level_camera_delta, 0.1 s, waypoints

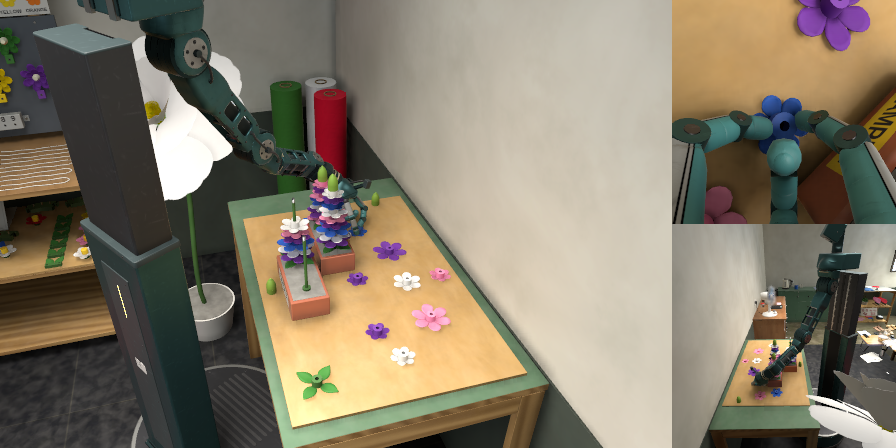R 47 957 1430, 33 85 -41, -78 0 -63, 24, tips 0 -20 143, 17 10 157, 19 -11 99. Base. Camera 1731, -1 55 84, 100 1 0

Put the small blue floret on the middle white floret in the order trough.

R503495504500499499497t500501501i495498499m500500501 B500500500
